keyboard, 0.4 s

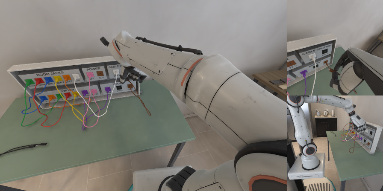R -94 401 526, -40 91 14, 60 15 78, 0, tips 25 55 154, 26 80 156, 9 64 89, -15 61 79, -31 60 72. Base. Camera 660, 0 70 72, 100 0 0

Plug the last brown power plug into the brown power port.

> a49 r7 s2 e14
